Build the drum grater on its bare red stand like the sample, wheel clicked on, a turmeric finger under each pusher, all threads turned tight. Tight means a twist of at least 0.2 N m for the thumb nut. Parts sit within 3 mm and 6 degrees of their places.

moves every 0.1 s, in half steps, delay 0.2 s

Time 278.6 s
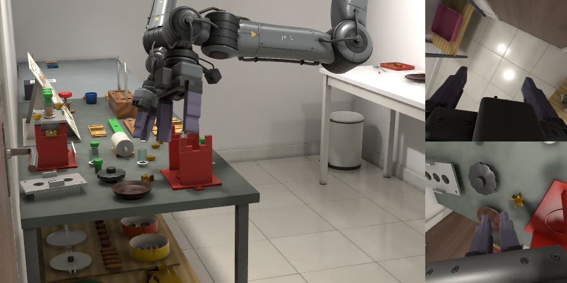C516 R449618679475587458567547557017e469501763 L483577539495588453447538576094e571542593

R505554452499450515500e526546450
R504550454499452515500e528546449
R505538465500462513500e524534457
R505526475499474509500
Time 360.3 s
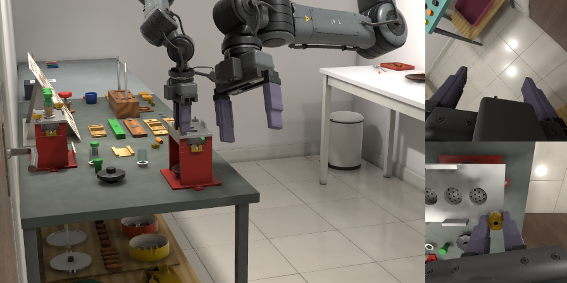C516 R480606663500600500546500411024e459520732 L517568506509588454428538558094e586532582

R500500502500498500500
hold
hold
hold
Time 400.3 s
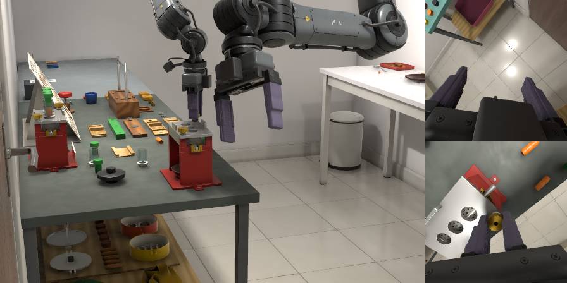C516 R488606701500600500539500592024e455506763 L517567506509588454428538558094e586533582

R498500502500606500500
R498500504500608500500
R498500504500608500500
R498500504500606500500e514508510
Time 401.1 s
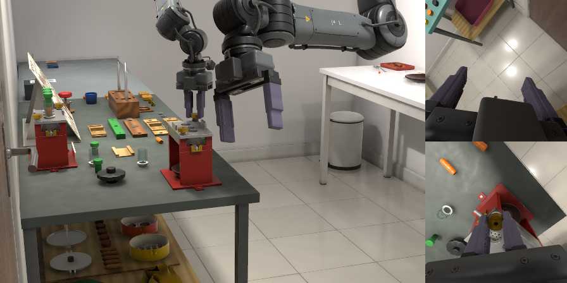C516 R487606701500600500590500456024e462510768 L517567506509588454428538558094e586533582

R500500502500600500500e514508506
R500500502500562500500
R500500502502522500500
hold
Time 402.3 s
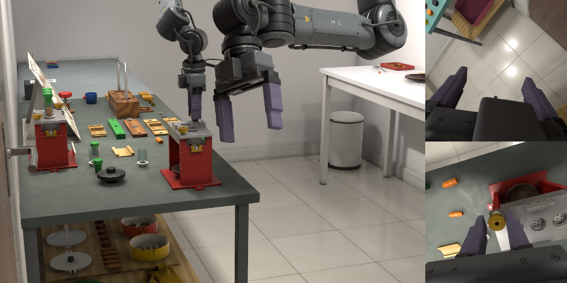C516 R487606701500600500522500402034e467513771 L517568506509588454428538558094e586533582

R500500500500454500500
R500500500500414500500
R500500500500396500500
R500500500500392500500
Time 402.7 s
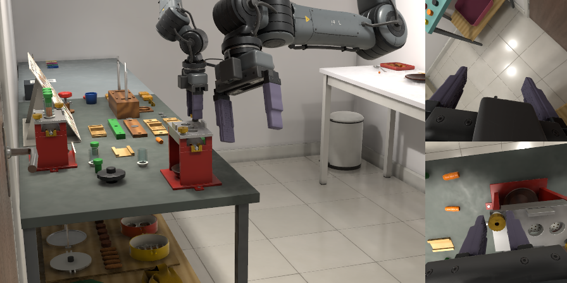C516 R487606701500600500544500410034e466512770 L517568506509588454428538558094e586533582

R502500500500392500500e480486487
R502498500500392500500
R500498500500392500500
R500500500500392500500
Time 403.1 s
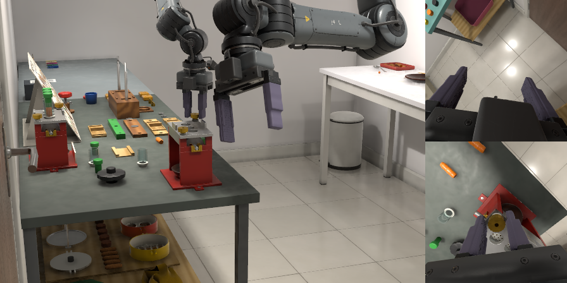C516 R487606701500600500596500471034e462510768 L517567506509588454428538558094e586533582

R500500500500392500500
R500500500500392500500e480488485
R500500500500392500500
R500500500500392500500
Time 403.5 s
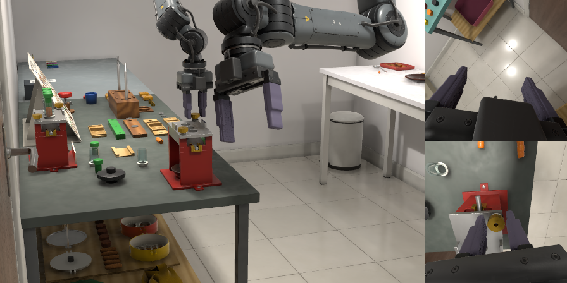C516 R487606701500600500587500550034e459508766 L517568506509588454428538558094e586533582

R500500500500392500500
R500500500500392500500
R498500500500392500500e481484483
R500500500500392500500
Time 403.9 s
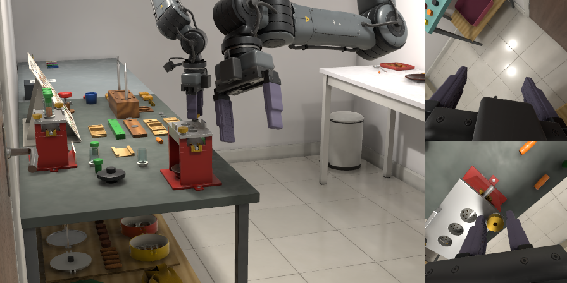C516 R487606701500600500523500597034e455505763 L517568506509588454428538558094e586533582

R498500500500392500500
R500500500500392500500
R500500500500392500500
R500500500500392500500e483484481
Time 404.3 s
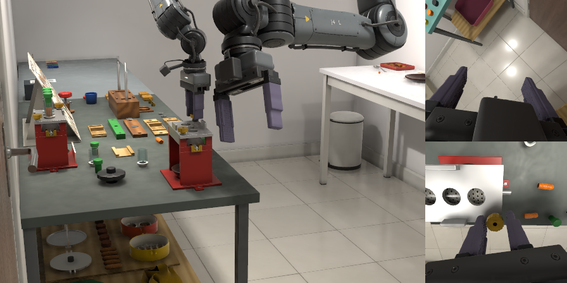C516 R487606701500600500436500577034e451502759 L517568506509588454428538558094e586533582

R500500500500392500500
R500500500500392500500
R500500500500390500500
R500500498500392500500
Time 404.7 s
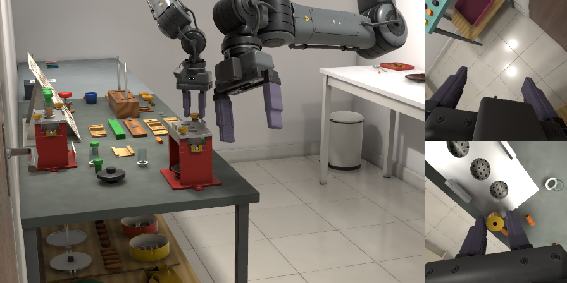C516 R487606701500600500401500516034e448499756 L517568506509588454428538558094e586532582

R500500500500392500500e481482473
R500500500500400500500
R500498500500438500500
R500500500500478500500
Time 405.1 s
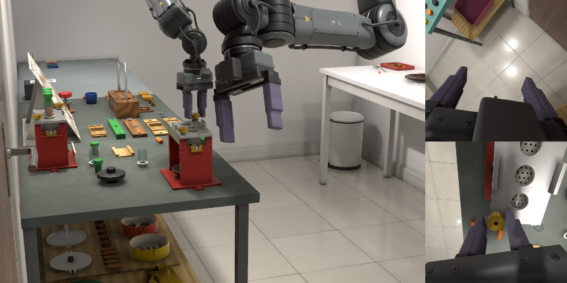C516 R487606701499600500421499439034e445496751 L517568506509588454428538558094e586533582

hold
R500500500500500500466
hold
hold
hold
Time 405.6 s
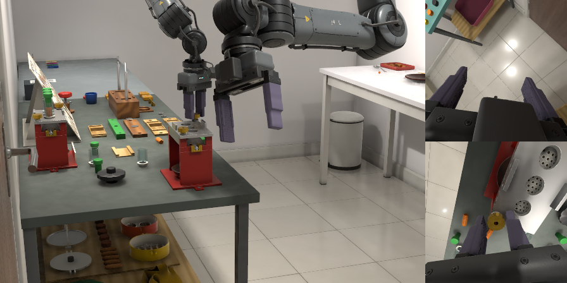C516 R487606701499600500433499425034e443495749 L517568506509588454428538558094e586533582

hold
hold
hold
hold
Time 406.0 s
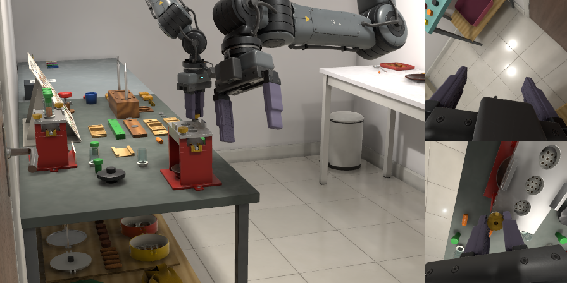C516 R487606701499600500433499426025e443495749 L517568506509588454428538558094e586533582

R500500500500546498500
R500500500500592498500
R500500500500608500500
R500500500500606500500
R500500500500608500500
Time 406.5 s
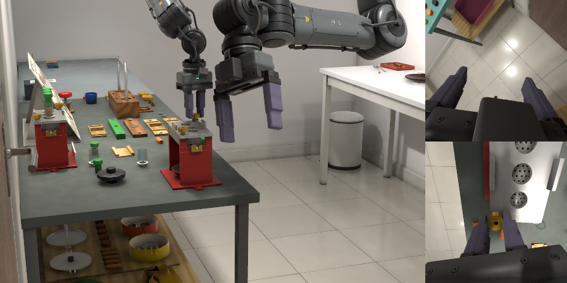C516 R487606701500600500408500461025e445496752 L517568506509588454428538558094e586533582

R500500500500610500500e512512516
R498500500500608500500
R498500500500608500500
R498500500500608500500
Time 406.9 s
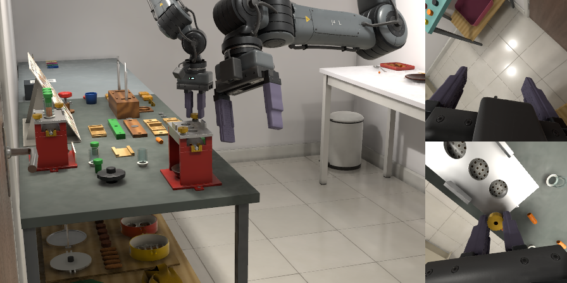C516 R487606701500600500409500541025e448500756 L517568506509588454428538558094e586533582

R498500500500608500500
R496500500500610500500
R496500500500608502500
R496500502500608502500e512508512
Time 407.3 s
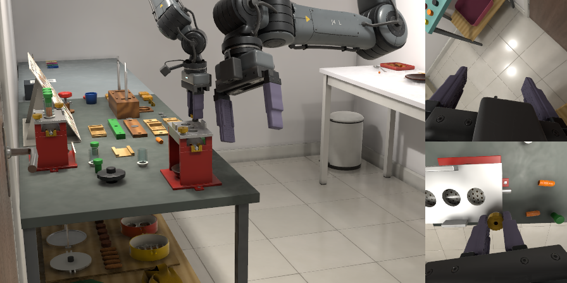C516 R488606701500600500467500594025e452503760 L517568506509588454428538558094e586533582

R498500502500608500500
R498500502500610500500
R498500502500608500500
R498500502500608500500
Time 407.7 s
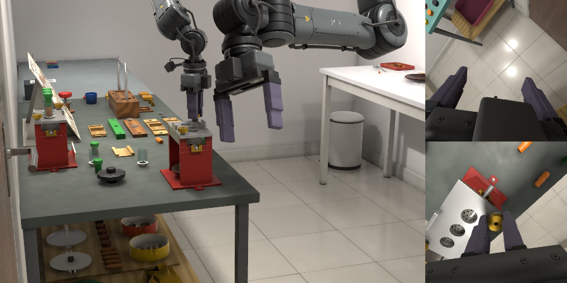C516 R487606701500600500546500589024e455505763 L517567506509588454428538558094e586533582

R498500502500608500500
R498500502500608500500e512508510
R498500502500608500500
R498500502500608500500
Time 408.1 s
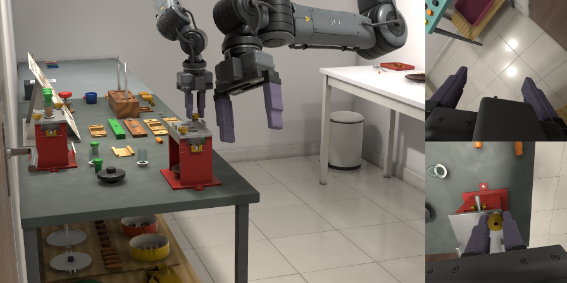C516 R487606701500600500596500526024e459508766 L517568506509588454428538558094e586533582

R498500502500608500500
R500500502500608500500
R500500502500610500500e514510508
R500500502500610500500
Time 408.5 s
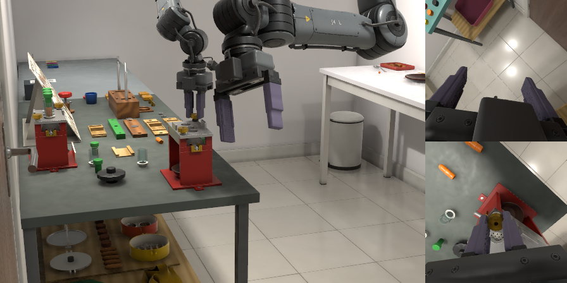C516 R487606701500600500580500439024e464511769 L517567506509588454428538558094e586533582

R500500502500600500510
R500500502500562500500
R500500502500522500500
hold
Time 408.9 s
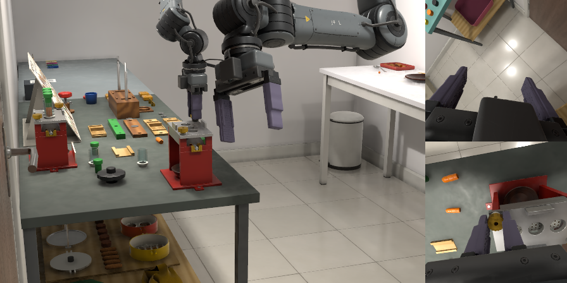C516 R487606701500600500526500403024e467513770 L517567506509588454428538558094e586533582

hold
hold
R500500498500492500500
R500500500500454500500
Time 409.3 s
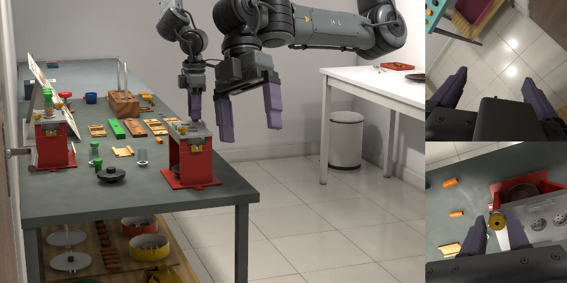C516 R487606701500600500522500402034e467513771 L517568506509588454428538558094e586533582

R500500500500414500500
R500498500500396500500
R500500500500392500500e478484489
R500500500500390500500
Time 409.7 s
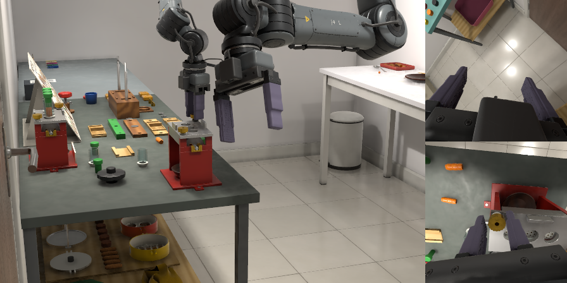C516 R487606701499600500561500421034e466512770 L517568506509588454428538558094e586533582

R500500500500390500500
R502500500500392500500
R500500500500392500500
R500500500502392500500
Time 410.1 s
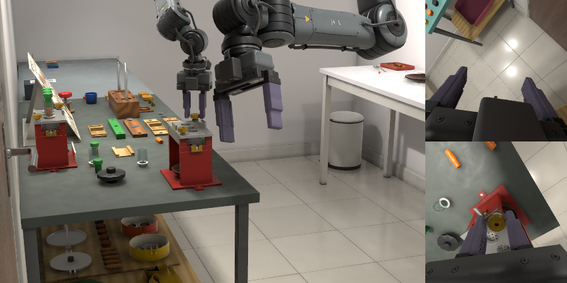C516 R487606701500600500600500491034e462509768 L517568506509588454428538558094e586533582

R500500500502392500500e479488483
R500500500500392500500
R500500500500392500500
R502500500500392500500
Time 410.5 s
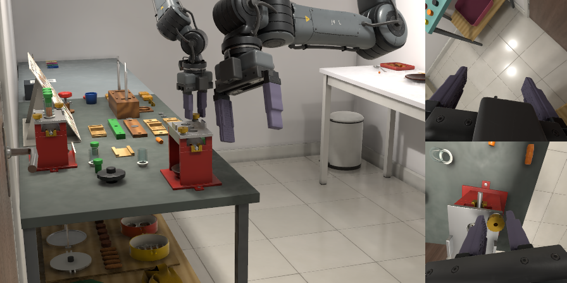C516 R487606701500600500574500567034e458507765 L517567506509588454428538558094e586533582

R500500498500392500500
R498500502500392500500e479484483
R498500502500392500500
R500498500500392500500
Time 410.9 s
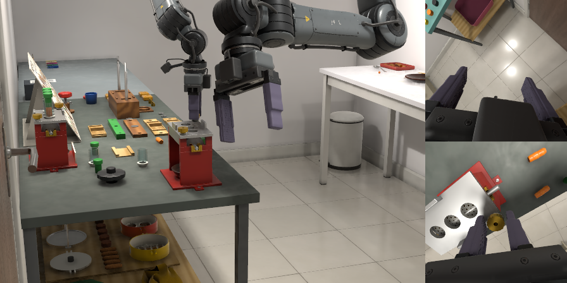C516 R487606701500600500502500600034e455505762 L517568506509588454428538558094e586533582

R502500500500392500500
R500500500500392500500
R498500500500392500500
R500500500500392500500e483484477
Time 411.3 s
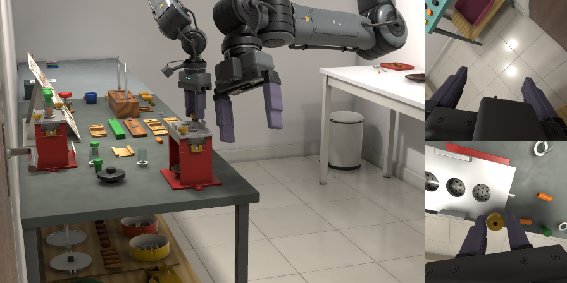C516 R487606701500600500428500570034e451502759 L517568506509588454428538558094e586533582

R500500500502392500500
R498500498500392500500
R500500500500392500500
R500500502500392500500
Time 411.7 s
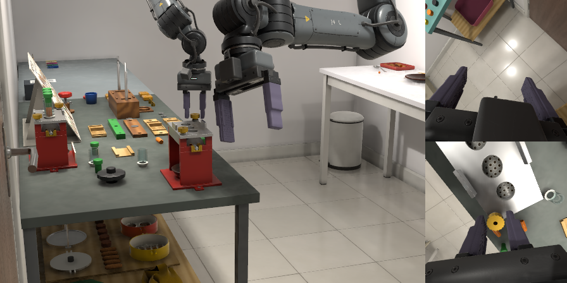C516 R487606701500600500400500495034e447498754 L517568506509588454428538558094e586533582

R500500498500400500500
R500500498500438500500
R500500500500478500500
hold
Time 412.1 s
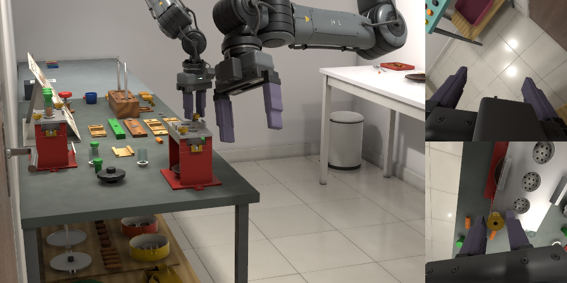C516 R487606701500600500430499429034e444495750 L517568506509588454428538558094e586533582

R500500502500500500466
hold
hold
hold
hold
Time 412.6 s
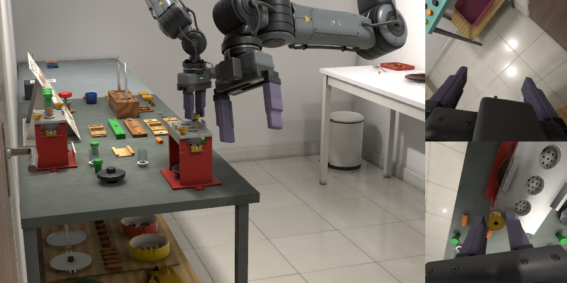C516 R487606701500600500433499426034e444495750 L517568506509588454428538558094e586533582

hold
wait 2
R500500500500546500500e502504504
R502500500500592500500
R500500500500606500500
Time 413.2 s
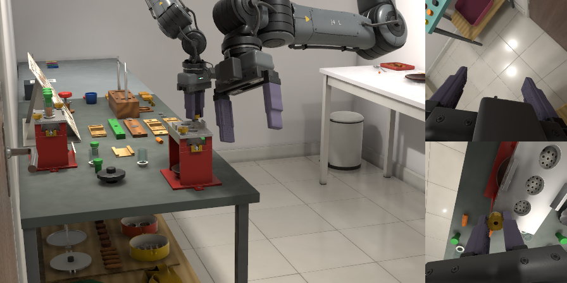C516 R487606701500600500433499426026e444495750 L517568506509588454428538558094e586533582

R500500500500606500500
R500500500500608500500
R500500500500610500500
R498500500500610500500
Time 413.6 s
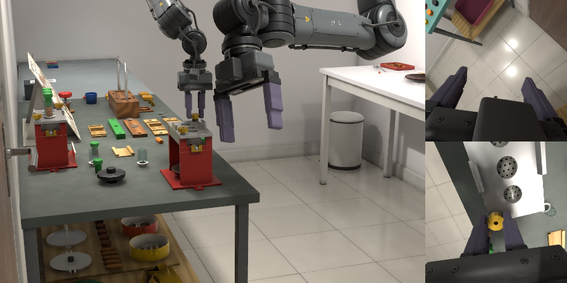C516 R487606701499600500400499500026e448499755 L517568506509588454428538558094e586533582

R498500500498608500500e513508518
R498500500498608500500
R498500500500608500500
R496500500500608500500
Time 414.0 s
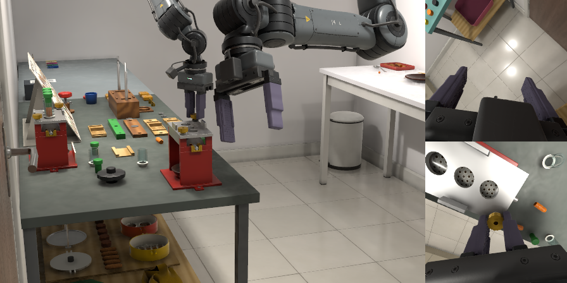C516 R488606701500600500425500566026e450501758 L517567506509588454428538558094e586533582

R496500500500608500500
R496500502500608500500
R496500502500608500500e514508514
R496500502500608502500
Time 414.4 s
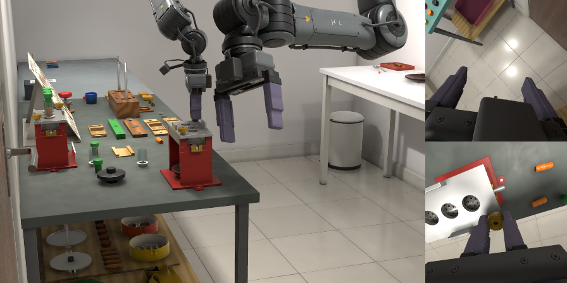C516 R488607701500600500497500600026e454504762 L517568506509588454428538558094e586533582

R496500502500608502500
R496500504500608500500
R496500504500610500500e516510511
R498500504502608500500
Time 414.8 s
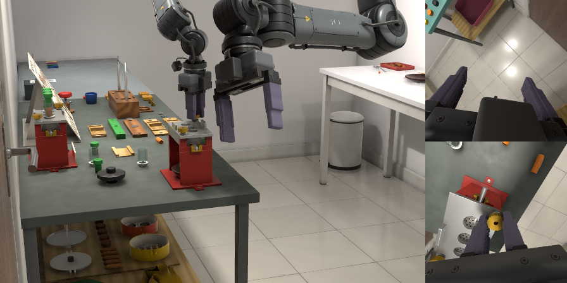C516 R488607700500600500571500571025e457507765 L517567506509588454428538558094e586533582

R498500504502608500500
R498500504502608500500
R498500504502608500500e514510508
R500500504500608500500
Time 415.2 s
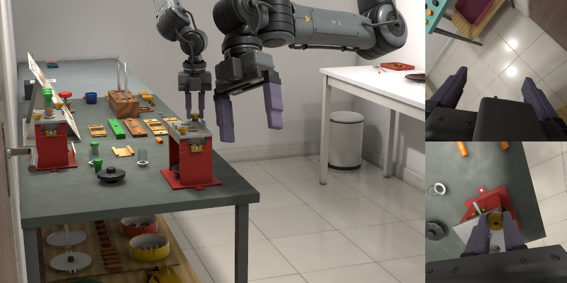C516 R487607700500600500600500496025e461510767 L517567506509588454428538558094e586533582

R500500504500608500500
R500500504500608500500
R500500504500600500510e514508508
R502500504500562500509
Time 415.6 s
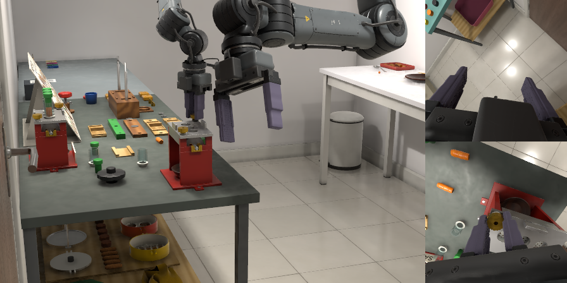C516 R487607700500600500557500418025e466513770 L517567506509588454428538558094e586533582

R502500502500522500500
hold
R502498500500492498500
R502498500500454498500
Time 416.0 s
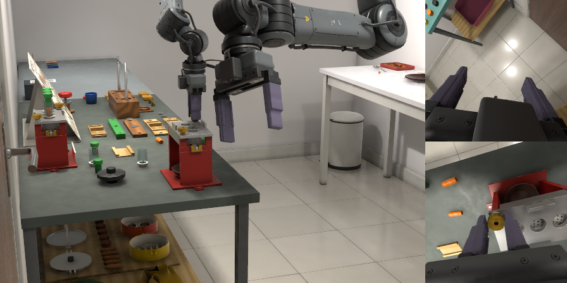C516 R487607701499600500522500402036e467513771 L517568506509588454428538558094e586533582

R500500500500414500500
R500500498500394500500
R500500498500392500500
R500500500500392500500e478486489
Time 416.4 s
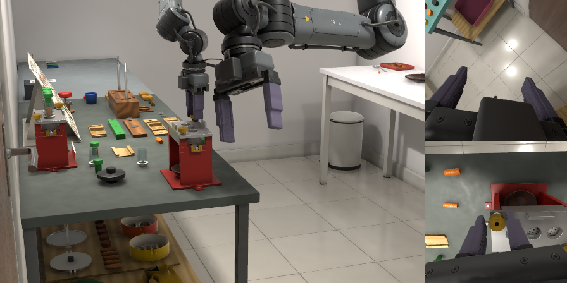C516 R487607701500600500553500415034e466512770 L517568506509588454428538558094e586533582

R500500502500392500500
R500500500500392500500
R502500500500392500500
R502500500500392500500
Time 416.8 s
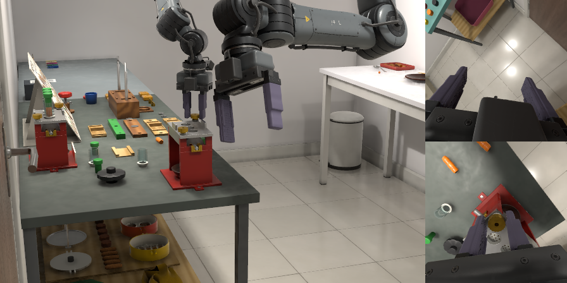C516 R487607701500600500598500481034e462510768 L517568506509588454428538558094e586533582

R500500500500392500500e480486485
R500500500500390500500
R500500500500390500500
R500500500500392500500
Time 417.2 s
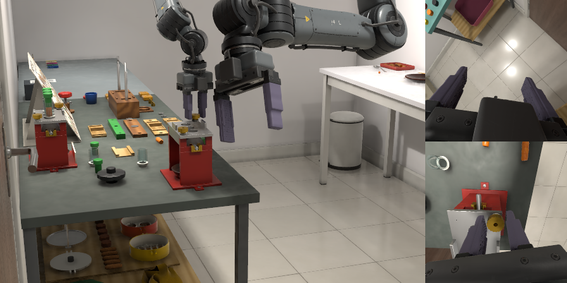C516 R487607701500600500581500558034e458507765 L517568506509588454428538558094e586533582

R498498500500392500500
R498498500500392500500e481486483
R500500500500392500500
R500500500500392500500
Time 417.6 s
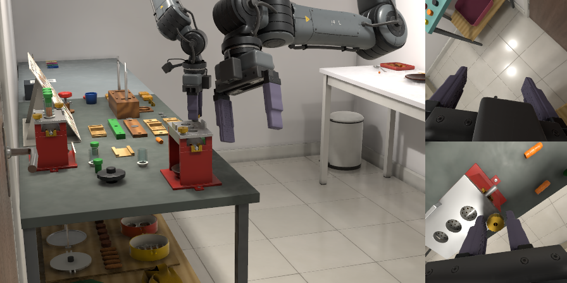C516 R487606701500600500512500599034e455505763 L517568506509588454428538558094e586533582

R500500502500392500500
R500500500500392500500e483484481
R500500500500392500500
R500500498500392500500
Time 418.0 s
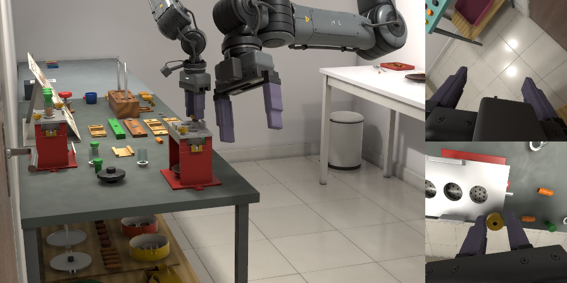C516 R487606701500600500436500577034e451502759 L517568506509588454428538558094e586533582

R500500500500392500500
R500500500500392500500
R498500500500392500500e481482473
R498500500500392500500
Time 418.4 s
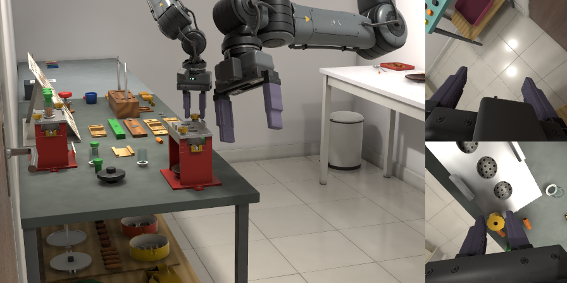C516 R487606701500600500400500495034e447498754 L517568506509588454428538558094e586533582

R500500498500400500500
R502500500500438500500
R500500500500478500500
hold
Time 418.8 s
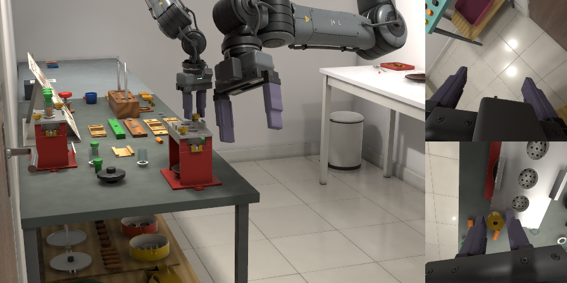C516 R487607701500600500426500432034e444495749 L517568506509588454428538558094e586533582

R500500500500500500466
hold
hold
hold
hold
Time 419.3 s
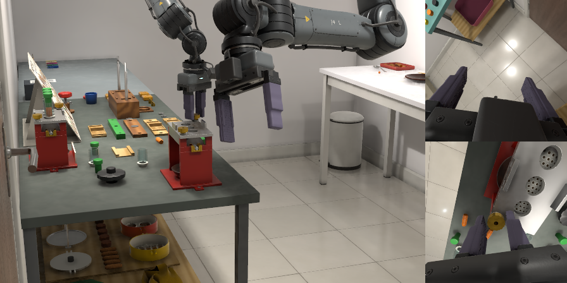C516 R487607701500600500434500425034e443495749 L517568506509588454428538558094e586533582

hold
hold
hold
R500500500500546500500
R500500500500592500500
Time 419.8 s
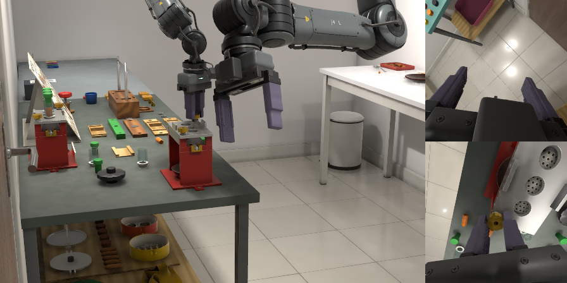C516 R487607701500600500433500425026e443495749 L517568506509588454428538558094e586533582

R500500500500608500500
R500500500500608500500
R500500500500608500500e513512518
R500500500500608500500
